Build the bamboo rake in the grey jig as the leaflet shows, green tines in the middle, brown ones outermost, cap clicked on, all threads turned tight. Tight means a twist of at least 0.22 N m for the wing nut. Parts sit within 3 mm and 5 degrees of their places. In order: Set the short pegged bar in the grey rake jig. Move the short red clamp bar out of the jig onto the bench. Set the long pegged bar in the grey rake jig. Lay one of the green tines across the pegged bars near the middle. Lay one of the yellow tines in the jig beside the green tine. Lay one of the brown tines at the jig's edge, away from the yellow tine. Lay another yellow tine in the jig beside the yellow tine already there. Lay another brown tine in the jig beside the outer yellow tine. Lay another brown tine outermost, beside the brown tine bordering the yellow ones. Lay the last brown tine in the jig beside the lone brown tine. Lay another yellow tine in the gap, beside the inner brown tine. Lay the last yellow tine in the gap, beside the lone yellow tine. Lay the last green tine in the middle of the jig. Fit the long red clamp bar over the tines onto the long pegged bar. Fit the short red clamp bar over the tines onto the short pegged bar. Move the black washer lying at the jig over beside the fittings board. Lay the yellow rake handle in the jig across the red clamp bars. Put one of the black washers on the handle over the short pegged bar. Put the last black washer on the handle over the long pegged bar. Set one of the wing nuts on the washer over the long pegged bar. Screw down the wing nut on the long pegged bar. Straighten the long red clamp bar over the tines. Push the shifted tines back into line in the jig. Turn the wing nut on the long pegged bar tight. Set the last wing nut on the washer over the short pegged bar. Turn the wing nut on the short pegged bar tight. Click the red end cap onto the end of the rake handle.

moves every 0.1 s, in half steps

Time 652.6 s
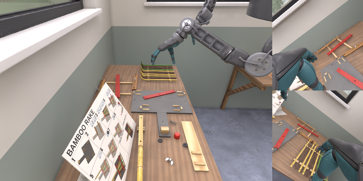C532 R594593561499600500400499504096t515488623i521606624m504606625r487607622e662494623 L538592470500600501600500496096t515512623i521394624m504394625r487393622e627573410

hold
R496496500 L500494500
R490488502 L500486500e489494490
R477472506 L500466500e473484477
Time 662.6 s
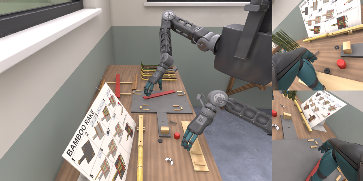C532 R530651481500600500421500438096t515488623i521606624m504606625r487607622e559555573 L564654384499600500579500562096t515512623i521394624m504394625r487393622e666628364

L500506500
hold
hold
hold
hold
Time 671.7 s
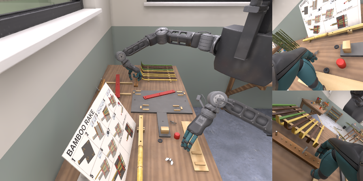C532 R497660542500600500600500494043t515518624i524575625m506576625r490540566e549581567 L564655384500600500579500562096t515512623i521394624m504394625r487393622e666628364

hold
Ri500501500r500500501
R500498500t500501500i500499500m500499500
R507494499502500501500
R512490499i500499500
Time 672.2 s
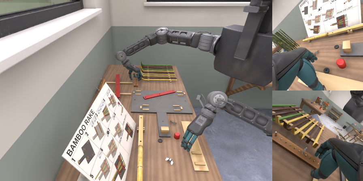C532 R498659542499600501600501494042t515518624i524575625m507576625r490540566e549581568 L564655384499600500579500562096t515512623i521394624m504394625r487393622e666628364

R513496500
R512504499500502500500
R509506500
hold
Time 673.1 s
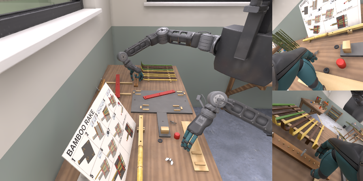C532 R500661542499600501600501494042t515518624i524575625m507576625r490540566e551582570 L564655384500600500579500562096t515512623i521394624m504394625r487393622e666628364

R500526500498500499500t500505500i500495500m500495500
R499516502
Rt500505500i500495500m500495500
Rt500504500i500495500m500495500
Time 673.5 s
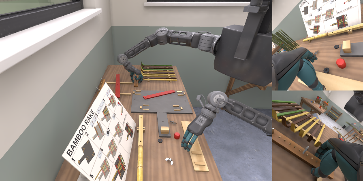C532 R500665542500600500600500494033t515523624i524570625m507571625r490540566e550582569 L564655384500600500579500562096t515512623i521394624m504394625r487393622e666628364

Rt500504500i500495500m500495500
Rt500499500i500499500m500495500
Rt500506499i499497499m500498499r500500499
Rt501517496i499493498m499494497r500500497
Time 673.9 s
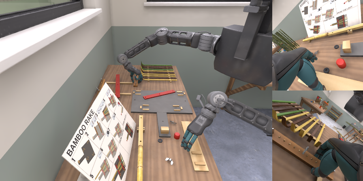C532 R499665542500600500600500494029t515524625i524567625m507567625r490540566e550582569 L564655384500600500579500562096t515512623i521394624m504394625r487393622e666628364

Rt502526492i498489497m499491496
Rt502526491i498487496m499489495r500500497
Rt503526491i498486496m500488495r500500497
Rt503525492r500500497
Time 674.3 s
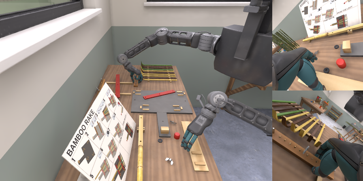C532 R499665542500600500600500494026t515526624i523567625m507567625r490540562e550582569 L564655384500600500579500562096t515512623i521394624m504394625r487393622e666628364

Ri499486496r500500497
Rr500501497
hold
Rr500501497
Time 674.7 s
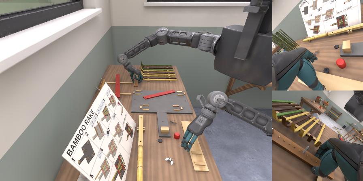C532 R500665542500600500600500494026t515526624i524567625m507567625r490541558e550582569 L564655384500600500579500562096t515512623i521394624m504394625r487393622e666628364

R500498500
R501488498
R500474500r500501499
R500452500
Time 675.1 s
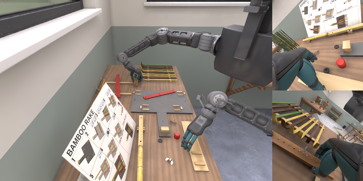C532 R500661542500600500600500494026t515526624i524567625m507567625r490542556e550582570 L564655384500600500579500562096t515512623i521394624m504394625r487393622e666628364

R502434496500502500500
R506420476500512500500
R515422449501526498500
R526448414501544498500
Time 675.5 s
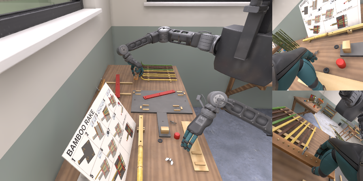C532 R501646535500600500598500481026t515526624i524567625m507567625r490543556e553580573 L564655384499600500579500562096t515512623i521394624m504394625r487393622e666628364

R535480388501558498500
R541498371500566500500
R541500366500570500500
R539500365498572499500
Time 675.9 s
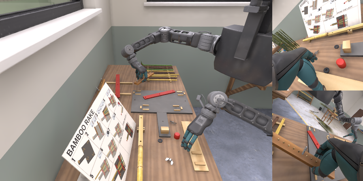C532 R509645509500600501579501439026t515526624i524567625m507567625r490543556e555581575 L564655384500600500579500562096t515512623i521394624m504394625r487393622e666628364

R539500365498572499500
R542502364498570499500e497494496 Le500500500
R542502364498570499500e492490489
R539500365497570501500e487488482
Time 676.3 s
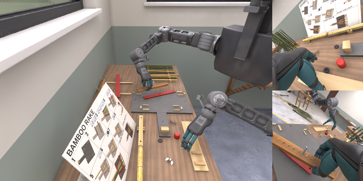C532 R517645482501600501541500409026t515526624i524567625m507567625r490543556e554580574 L564655384500600500579500562096t515512623i521394624m504394625r487393622e666628364

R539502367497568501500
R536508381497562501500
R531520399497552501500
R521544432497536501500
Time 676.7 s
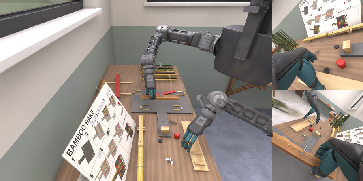C532 R524647459500600500501500400026t515526624i524567625m507567625r490543556e549577567 L564655384500600500579500562096t515512623i521394624m504394625r487393622e666628364

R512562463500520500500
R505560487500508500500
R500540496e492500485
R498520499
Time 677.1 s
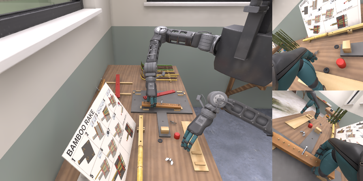C532 R525657456500600500496500400026t515526624i524567625m507567625r490543556e545578561 L564655384500600500579500562096t515512623i521394624m504394625r487393622e666628364

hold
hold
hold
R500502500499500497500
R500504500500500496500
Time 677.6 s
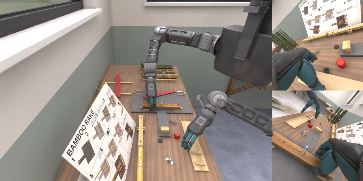C532 R524658456501600499496499400026t515526624i524567625m507567625r490543556e545577561 L564655384500600500579500562096t515512623i521394624m504394625r487393622e666628364

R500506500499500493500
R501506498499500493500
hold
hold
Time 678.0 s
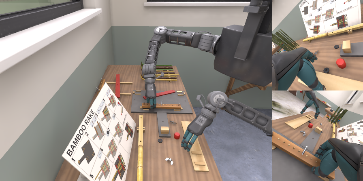C532 R525659456505600499495499400026t515526624i524567625m507567625r490543556e545578560 L564655384500600500579500562096t515512623i521394624m504394625r487393622e666628364

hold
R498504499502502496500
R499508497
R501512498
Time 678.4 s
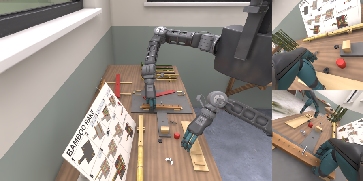C532 R525660455506600500495500400026t515526624i524567625m507567625r490543556e544578559 L564655384500600500579500562096t515512623i521394624m504394625r487393622e666628364

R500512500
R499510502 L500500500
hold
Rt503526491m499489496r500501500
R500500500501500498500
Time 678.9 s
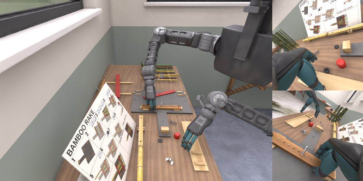C532 R525662455506600500495500400026t515526624i524567625m507567625r490543556e544579559 L564655384500600500579500562096t515512623i521394624m504394625r487393622e666628364

hold
hold
R500502500t502520494i498490497m499492497
Rt501507498i499496499m500497499
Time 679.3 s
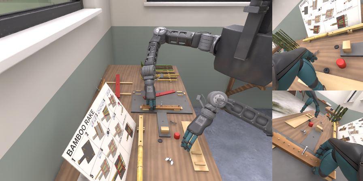C532 R525662455507600500495500400026t515526624i524567625m507567625r490543556e544579559 L564655384500600500579500562096t515512623i521394624m504394625r487393622e666628364

Rt500499500i500501500m500501500
Rt500497500i501503500m500503500
Rt500496500i500505500m500505500
Rt500494500i500507500m500509501r500498504
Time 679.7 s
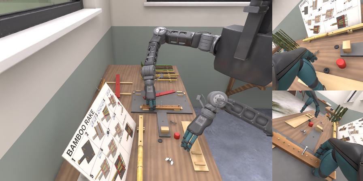C532 R525662455507600500495500400033t515522624i524570625m507569624r490543556e544579559 L564655384500600500579500562096t515512623i521394624m504394625r487393622e666628364

Rm500509501r500497506
Rt500498500m500509501r500497507
Rr500499505
Rm499505501r500500504
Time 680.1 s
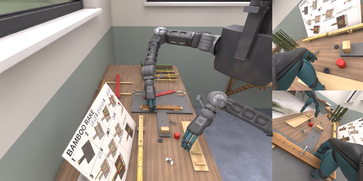C532 R524662455507600500495500400043t515518624i524576625m507577624r490540563e544579559 L564655384500600500579500562096t515512623i521394624m504394625r487393622e666628364

hold
R501494498m499503502
R500486500
R500480500m500500501
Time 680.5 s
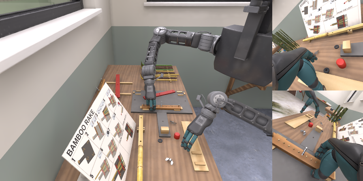C532 R525660455507600500495500400045t515518624i524576625m506581626r490540566e544579559 L564655384500600500579500562096t515512623i521394624m504394625r487393622e666628364

R500480500m501496499
Rm501495499
hold
hold
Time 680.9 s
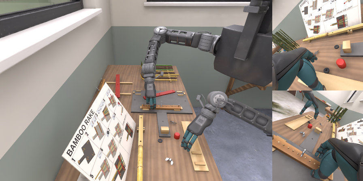C532 R525658455507600500495500400042t515518624i524576625m506576625r490540566e545578560 L564655384500600500579500562096t515512623i521394624m504394625r487393622e666628364

hold
Rt500497501i499504501m499495498
Rt500488502i497514502m499481487
Rt500478500i494521500m499473471
Rt500475498i493522498m500476457
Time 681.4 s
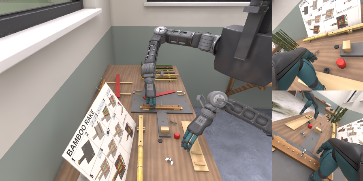C532 R525658455507600500495500400056t515501626i519594627m505550602r490540566e545578560 L564655384500600500579500562096t515512623i521394624m504394625r487393622e666628364

Rt500482497i494516496m501488469
Ri497508498
Rm501499494
Rm500500495
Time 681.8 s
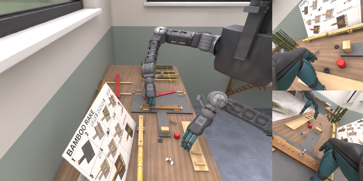C532 R525658455507600500495500400071t515488623i515606624m506543577r490540566e545578560 L564655384500600500579500562096t515512623i521394624m504394625r487393622e666628364

hold
R501500503t500514502i499491502
R505500512499496502500t501517500i500489502
R510500525499492502500t500514497i500486499
